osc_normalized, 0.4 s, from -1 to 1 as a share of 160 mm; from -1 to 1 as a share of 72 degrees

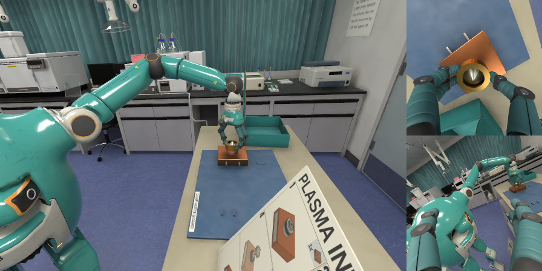R 370 -69 1218, -53 84 -9, 80 46 -39, 126, tips 0 -75 146, 12 74 147, -12 74 147. L 367 638 953, 0 -1 -100, -99 14 0, 50, tips 0 33 145, 12 -32 146, -12 -34 146. Base. Camera 664 30 1327, -52 73 -44, 83 56 -5

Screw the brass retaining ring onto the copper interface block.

[0.000, 0.000, 0.000, 0.000, 0.000, 0.000, -1.00, 0.000, 0.000, 0.000, 0.000, 0.000, 0.000, 0.000, 0.000, 0.000, -0.004, 0.002, -0.021, 0.000, -0.001, -0.174, 0.46, 0.000, 0.000, 0.000, 0.000, 0.000, 0.000, 0.000, 0.000, 0.000, 0.000, 0.000, 0.000]
